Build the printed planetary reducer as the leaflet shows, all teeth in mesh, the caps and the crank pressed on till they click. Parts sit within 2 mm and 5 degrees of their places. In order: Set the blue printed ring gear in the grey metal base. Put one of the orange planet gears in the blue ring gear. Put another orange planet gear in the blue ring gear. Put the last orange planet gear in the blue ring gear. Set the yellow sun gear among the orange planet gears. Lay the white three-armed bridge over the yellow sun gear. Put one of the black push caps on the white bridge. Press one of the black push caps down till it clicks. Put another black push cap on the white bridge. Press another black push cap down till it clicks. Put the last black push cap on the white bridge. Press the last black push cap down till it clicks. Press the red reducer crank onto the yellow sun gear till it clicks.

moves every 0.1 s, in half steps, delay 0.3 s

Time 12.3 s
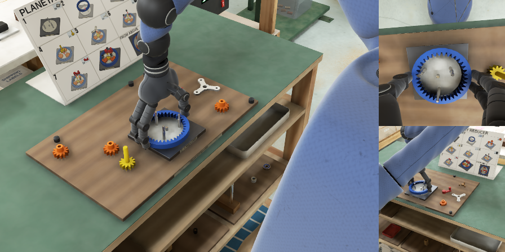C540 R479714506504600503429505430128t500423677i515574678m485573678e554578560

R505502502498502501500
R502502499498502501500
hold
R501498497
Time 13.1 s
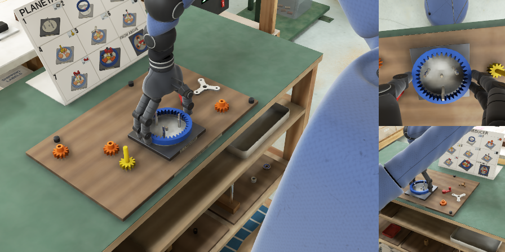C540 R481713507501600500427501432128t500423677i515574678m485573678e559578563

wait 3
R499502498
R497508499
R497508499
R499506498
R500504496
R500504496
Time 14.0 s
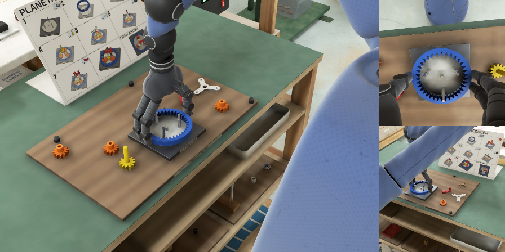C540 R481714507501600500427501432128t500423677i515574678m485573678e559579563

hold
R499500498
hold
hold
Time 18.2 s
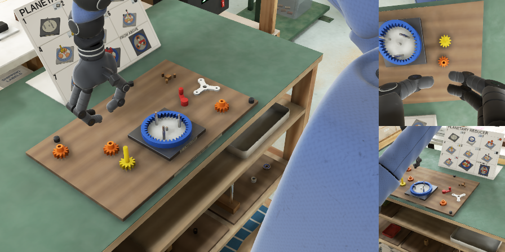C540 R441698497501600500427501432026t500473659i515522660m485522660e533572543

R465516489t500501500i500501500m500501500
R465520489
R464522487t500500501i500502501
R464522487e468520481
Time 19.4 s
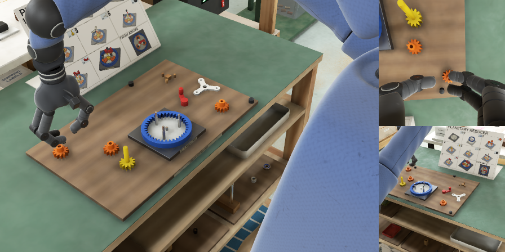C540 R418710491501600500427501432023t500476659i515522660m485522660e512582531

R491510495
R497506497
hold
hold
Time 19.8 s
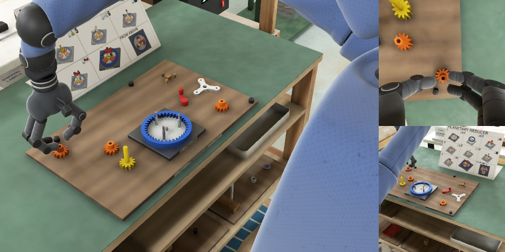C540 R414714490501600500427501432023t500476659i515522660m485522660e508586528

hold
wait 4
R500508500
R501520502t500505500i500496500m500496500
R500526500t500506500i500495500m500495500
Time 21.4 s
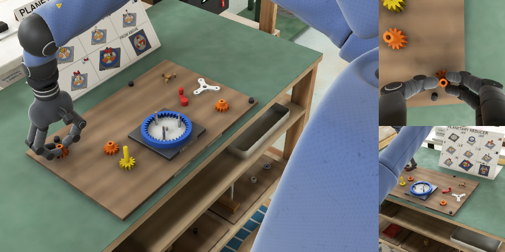C540 R413720490501600500427501432012t500482658i515516660m485517660e506591528

Rt500501499i500499499m500499499
Rt500501498
Rt500503498i500498499m500498499
hold
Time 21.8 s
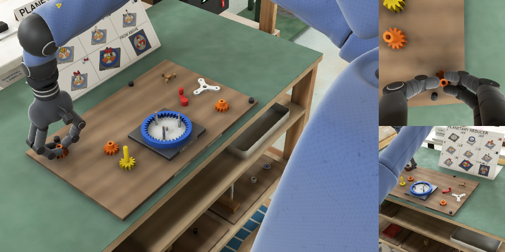C540 R413720490501600500427501432008t500484659i515513661m485514660e506591528

hold
R509482501e508488503
R519464505e519476509
R537434511500502500500e539458521
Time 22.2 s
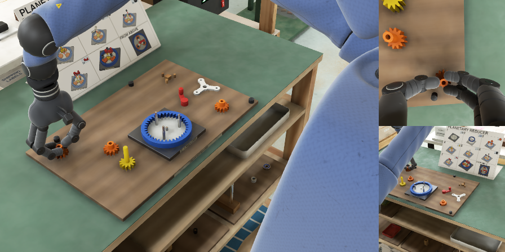C540 R413720490501600500427501432007t500484658i515513660m485514660e506591528

R554418516500504500500e553448530
R573420524500504500500e569446541
R586442529499506498500e574460549
R594468533499506498500e575478556
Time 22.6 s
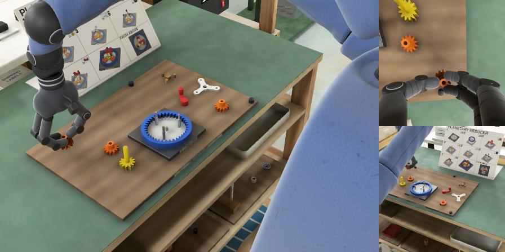C540 R418711492500600500426500433006t500484658i515513660m485514660e511585531

R596486534499506498500e576488557
R598498533499506498500e575494556
R598498533501506497500e576496553
R598496533501506497500e577498550
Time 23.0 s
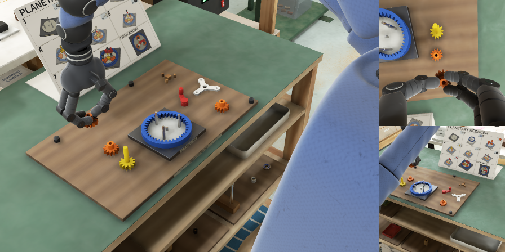C540 R436701499499600501424500436006t500485658i515513660m485514660e527575541

R596498534499506498500e580498547
R588500531499506498500
R580502525501506497500
R562506520501504497500
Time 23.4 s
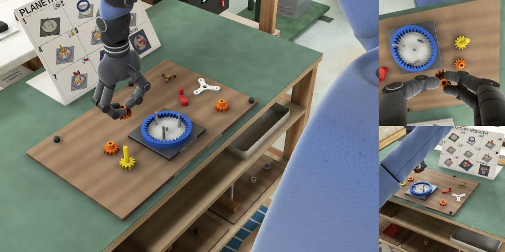C540 R457701506500600501421500439006t500485658i515513660m485514660e544573553

R545508514501504497500
R525508507
R512506502
hold
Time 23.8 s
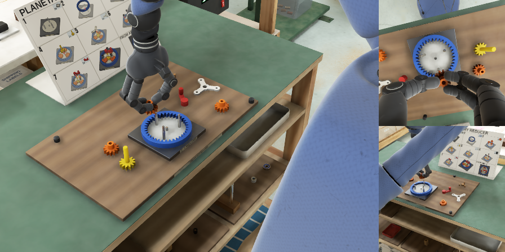C540 R472702512500600501419500442006t500485658i515513660m485514660e559573560

hold
hold
hold
hold
Rt500501500i500498498m500498499
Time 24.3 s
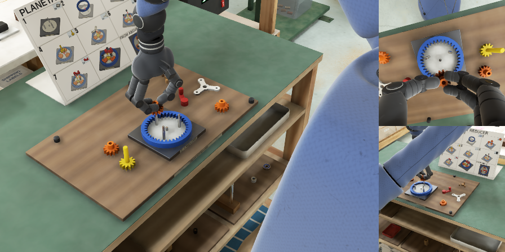C540 R475703513501600501418501443006t500485658i515513660m485514660e561574562

hold
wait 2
R501502497496502502500i500499500
R501504497493504505500
R502506499e517514515
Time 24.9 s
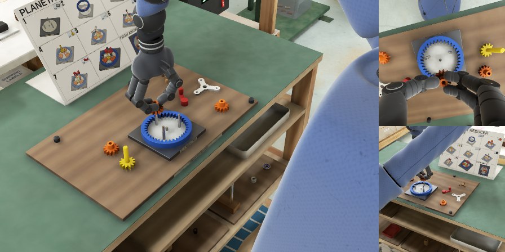C540 R475703513501600501418501443006t500484658i515513659m485514660e561574562

R499506498e504508505
R498510494e497510503
R498516496e496514506
R501518497e497516508
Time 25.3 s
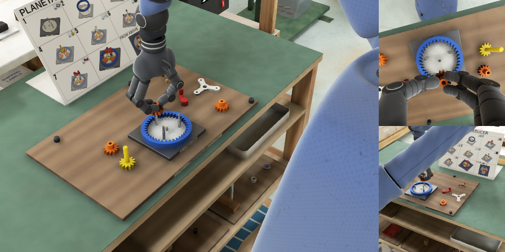C540 R475704513499600498417498444007t500484658i515513660m485514660e563576564

R501520497e497516508
R501518497
R500518496
R500518496i500498499
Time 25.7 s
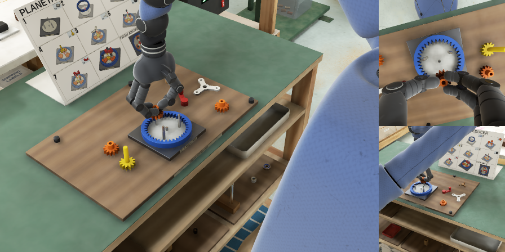C540 R475708513499600498417498444007t500484658i515513660m485514660e562578565

R499520498
R501518497
R500516496m500499500
R500508496
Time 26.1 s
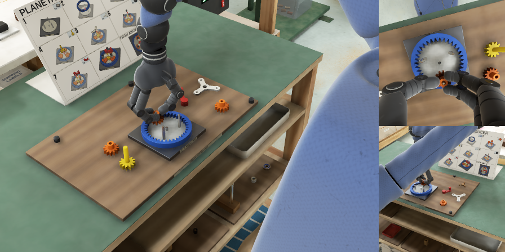C540 R475712513499600498417498444007t500484658i515513660m485514660e561581565

hold
hold
Ri500499500
Rt500501500m500499500
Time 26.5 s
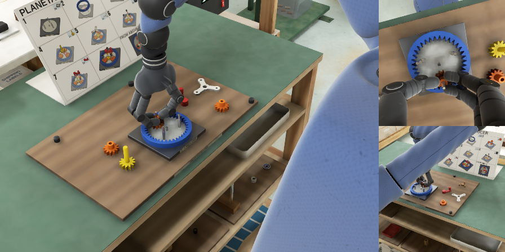C540 R475716513499600498417498444007t500484658i515513660m485514660e560583566

Rt500499500i500501500m500501500
Rt500498500i500502500m500502500
Rt500496500i500504500m500504500
Rt500496500i500504500m500504500
hold
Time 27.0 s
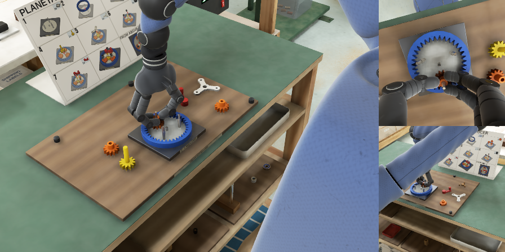C540 R475716513499600498417498444008t500483659i515513660m485515660e560583566

R499498498t500499500i500502500
Ri500502500
hold
hold
hold
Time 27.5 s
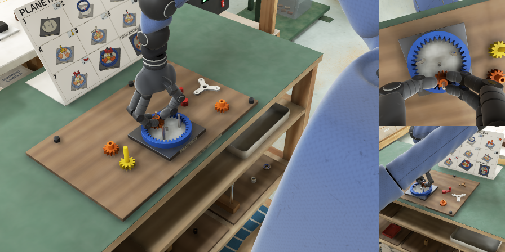C540 R475716513499600498417498444016t500479659i515518660m485519660e560583566

R501482497t500497500i500503500m500503500
R498466496e512482497
R492450492e509470490
R484444483500502500500e498470484
R467458473499506498500e475482480
R450482462501510497500e446496475
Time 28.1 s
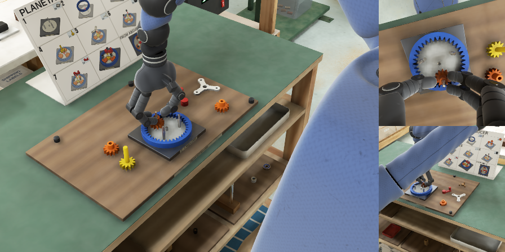C540 R475713513498600498417497444021t500477659i515521660m485521660e561581566

R432504450501512497500e421508466
R421514440502512499500e407516458
R422522437502514499500e407524458
R428530441502514499500e412532461
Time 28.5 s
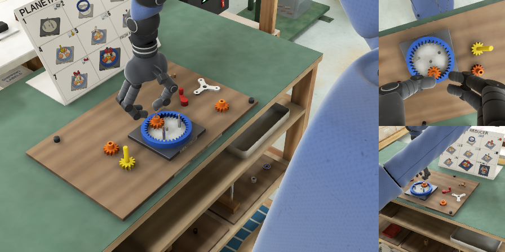C540 R468705508499600498415498447022t500477659i515522660m485522660e555577561

R444532454503510501500e431532468
R460528467503506501500e450530478
R477518481501504502500e474520489
R490510491
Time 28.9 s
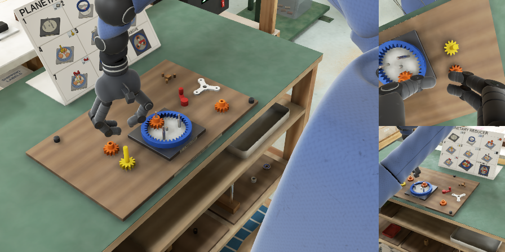C540 R452710496501600499410500456023t500477659i515522660m485522660e536580551

hold
hold
hold
hold
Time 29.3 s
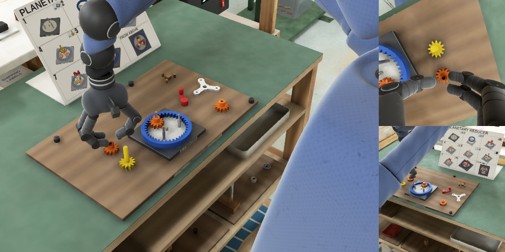C540 R446715492501600500409500459023t500477659i515522660m485522660e529584548

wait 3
R497510499
R496520502
R498526501
R500522500
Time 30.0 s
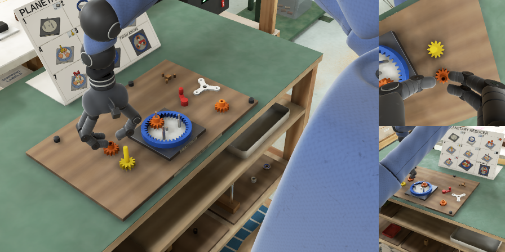C540 R446715492500600500409500459023t500477659i515522660m485522660e529584548

R501512497
hold
hold
Rt500506500i500496500m500495500
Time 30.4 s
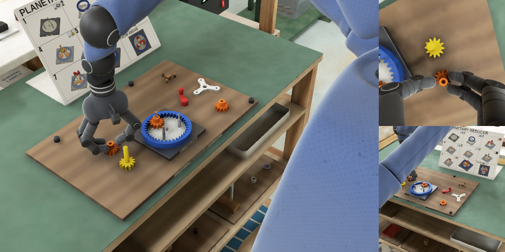C540 R446720493500600500409500459023t500477659i515522660m485522660e527588548

R499498498i500495500
Rt500506500i500495500m500494500
Ri500495500m500494500
Rt500503500i500495500m500494500
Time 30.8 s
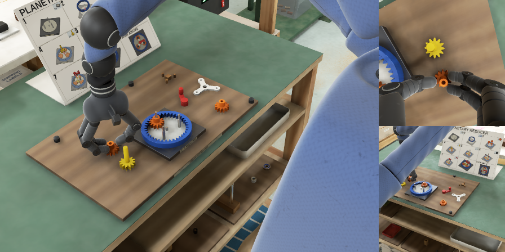C540 R446720492500600500409500459018t500479659i515520660m485520661e527588548

Rt500503500i500495500m500494500
Rt500498500i500500499m500494500
Rt500500499i500499499m500499499
Rt500502498i500498499m500499498
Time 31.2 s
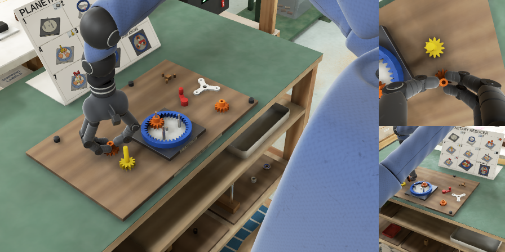C540 R446720493500600500409500459007t500484659i515514660m485513661e527588548

Rm500500499
hold
hold
R506488498
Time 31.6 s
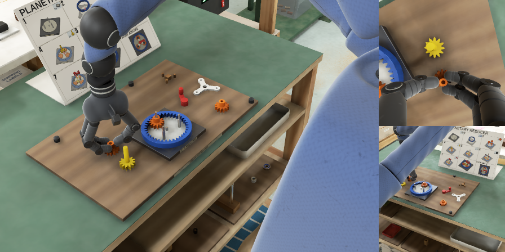C540 R446720493500600500409500459006t500483658i515514660m485511660e527588548

R515476500
R531456502e530470509
R545440505500498500500e547458515
R560430508500496500500m500498499e560454519
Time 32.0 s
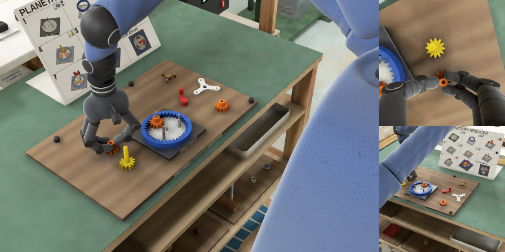C540 R447719493500600500409500459006t500484658i515513660m485511660e528588549

R572434511e571458525
R576448512499496498500i500498499
R578464511
R574484511501498497500
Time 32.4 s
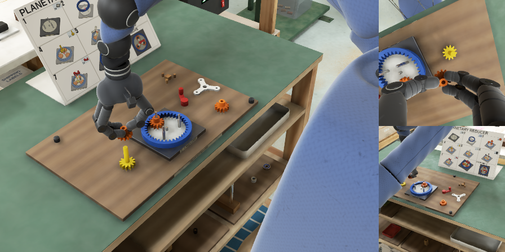C540 R457707495499600500410499457006t500484658i515513660m485511660e537579552

R567496509501498497500
R552506506499498498500e538502519
R536508504499498498500
R520508502
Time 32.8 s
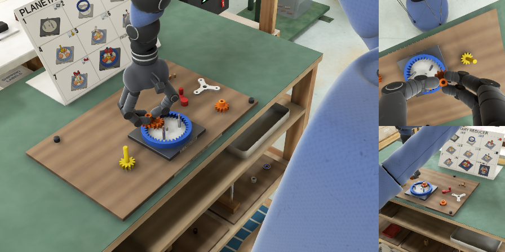C540 R473701498499600500410500456006t500484658i515513660m485511660e552574558

R508506499
R503502497
hold
hold
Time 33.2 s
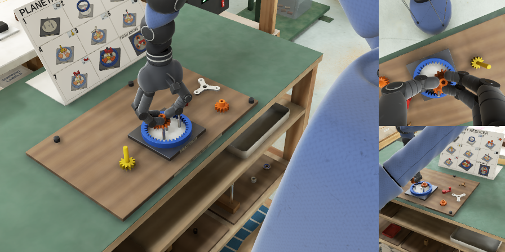C540 R480703499500600500411500455006t500484658i515513660m485511660e558574561

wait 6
R499502498499504503500
R499506498495508504500
R501506497
R501506497
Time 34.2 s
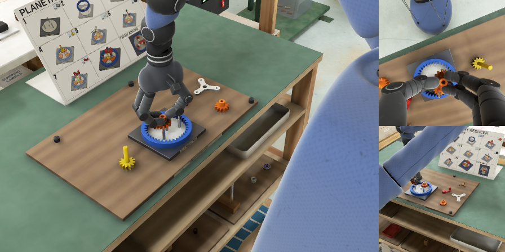C540 R480703499500600500411500455006t500484658i515513660m485511660e558574561

R498510496
R498516496
R500518496
R501518497
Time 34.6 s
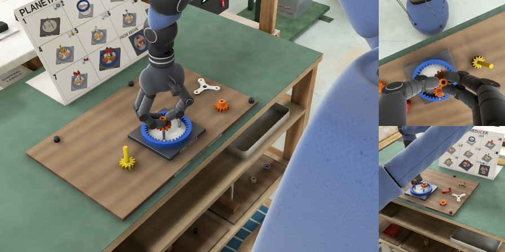C540 R480705499498600498409498458006t500484658i515513660m485511660e560577563

R501518497
R501518497
R499520498
R499520498
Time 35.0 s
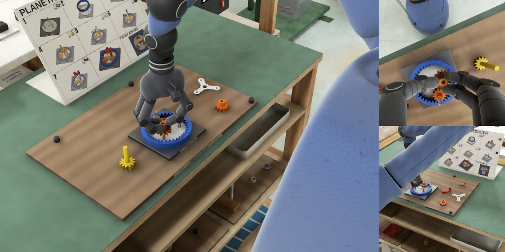C540 R480710499499600498409498458006t500484658i515513660m485511660e558580564

R501518497e494512502
R501516497e496508502
hold
hold
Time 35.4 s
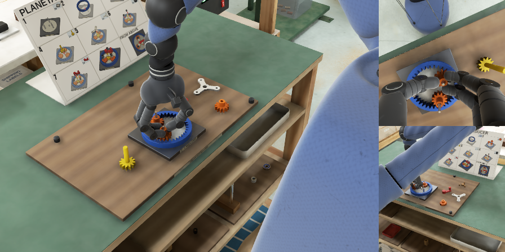C540 R480714499499600498409498458006t500484658i515513660m485511660e557583564

hold
Rt500501500m500499499
Rt500500499i500499500m500499500
Rt500498500i500502500m500502500
Rt500497500i500503500m500503500
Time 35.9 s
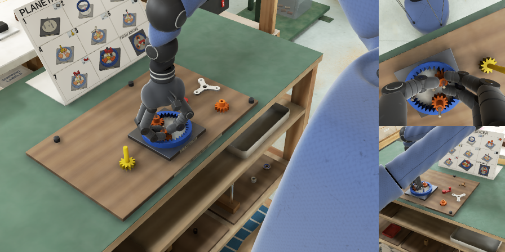C540 R480716499498600498409498458006t500484658i515513660m485511660e556584564

Rt500496500i500505500m500505500
hold
Rt500499500m500505500
Rm500504500
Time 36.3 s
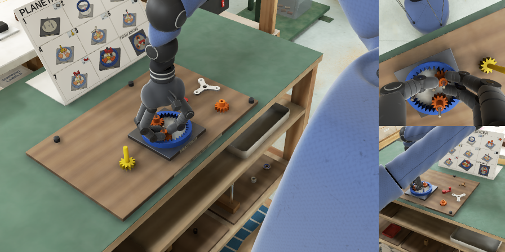C540 R480716499498600498409498458010t500481658i515515660m485513660e556584564

hold
hold
hold
hold
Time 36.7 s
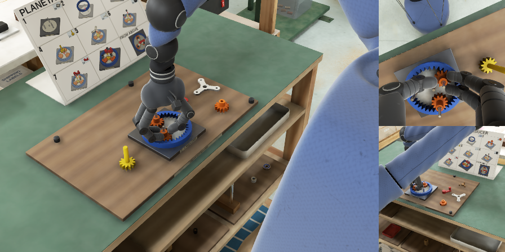C540 R480716499498600498409498458016t500479658i515519660m485518660e556584564

R498490496t500497500i500503500m500503500
R501476497
R505456502500498500500i500503500
R512444508500494500500
R523446519502486499500
R534456529502478499500e558472509
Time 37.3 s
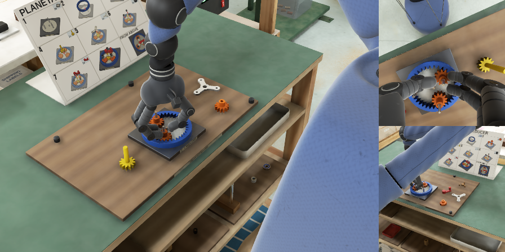C540 R480713499498600498409497458021t500477658i515521660m485521660e557582564

R545474540502470499500e567482516
R556490551502466499500e574494521
R562504555501462497500e575504525
R562510556501460497500e575510525
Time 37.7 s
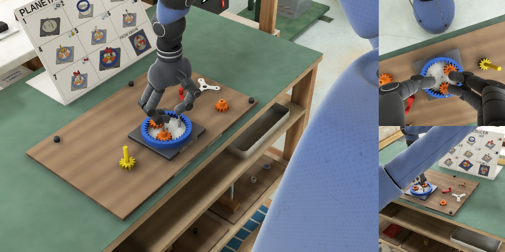C540 R486703504498600498415497447023t500477658i515522660m485522660e566576565

R562516556501460497500e575514523
R562518555502462499500e573516520
R562522556504462498500e576520523
R560522555504462498500e573520520
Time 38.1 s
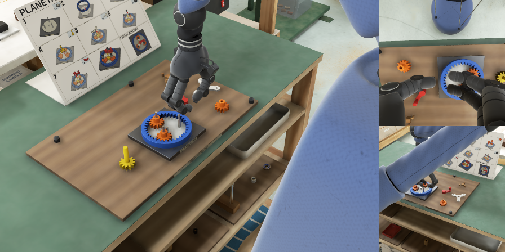C540 R498704516499600498433498425023t500477658i515522660m485522660e582576570

R556522552502464499500e571520516
R551520546502468499500
R542518533502474499500
R529514523504482498500
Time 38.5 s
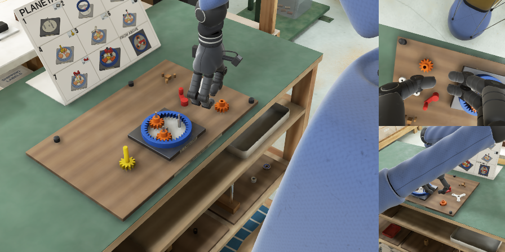C540 R511709529500600499457499410023t500477658i515522660m485522660e598579574

R514510514504490498500
R506506504502496499500
hold
hold
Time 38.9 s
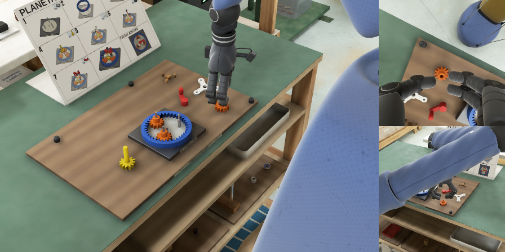C540 R519713536500600500473500404023t500477658i515522660m485522660e608583576

hold
hold
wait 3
R497510497
R496522495
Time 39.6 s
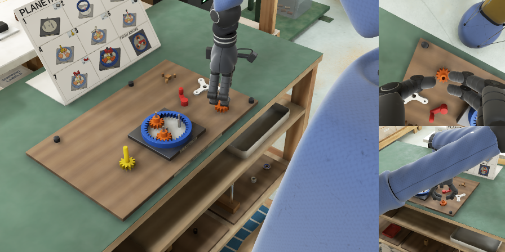C540 R520714536500600500474500404023t500477658i515522660m485522660e609583576

R496528495
R498522496
R501512497
hold
hold
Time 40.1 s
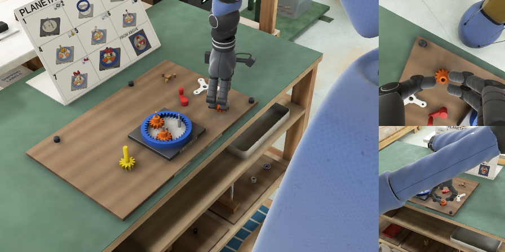C540 R519718536501600500474500404023t500477658i515522660m485522660e607586577

Rt500505501i500496500m500495500
Rt500506501i500495500
Ri500495500m500495500
Rt500504500i500495500m500495500
